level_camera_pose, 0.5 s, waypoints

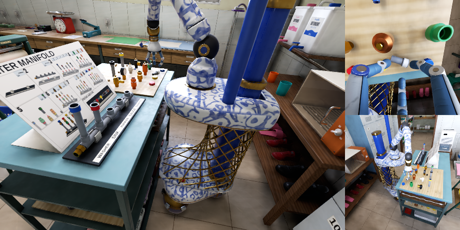R -98 348 1083, 5 100 4, 73 -6 68, 48, tips 0 -37 146, 24 13 147, -28 15 147. Base. Camera 1235, 3 58 82, 100 -6 0
R476587521505600504573494568048t500500500i500500500m500500500 B500500500

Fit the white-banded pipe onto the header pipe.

R477588522500600499572501569052t500503500i506504500m499502500
